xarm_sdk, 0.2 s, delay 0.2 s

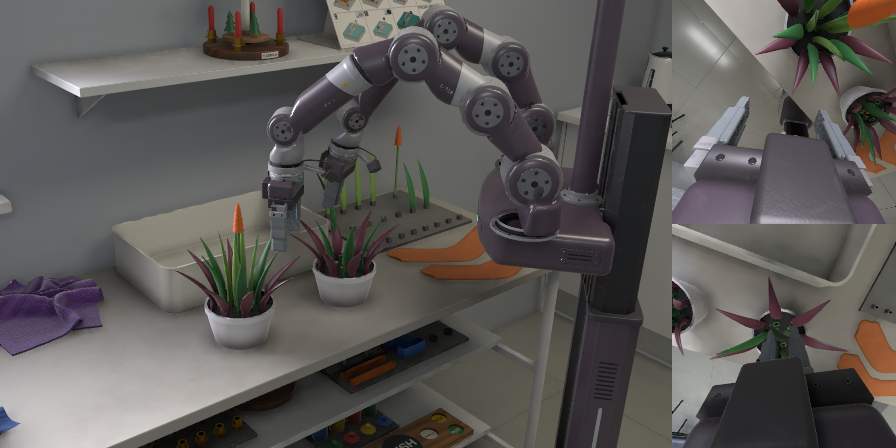R 503 -92 235, 22 -6 -97, -19 -98 1, 16. L 523 238 283, 0 0 -100, 0 -100 0, 94. Base. Camera 143 1649 922, 18 -90 -39, -98 -20 2
right.set_servo_cartesian([502.6, -92.2, 235.4, 179.1, -13.0, -10.8])
right.set_gripper_position(149)
left.set_servo_cartesian([523.2, 237.9, 283.4, -179.9, 0.1, 0.0])
left.set_gripper_position(850)
base.move(0.0, 0.0, 0.0)

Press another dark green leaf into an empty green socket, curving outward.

right.set_servo_cartesian([508.6, -62.9, 198.7, 179.7, -12.9, -9.8])
right.set_gripper_position(0)
left.set_servo_cartesian([523.1, 238.2, 283.3, -179.9, 0.2, 0.0])
base.move(0.1, 0.0, 0.0)
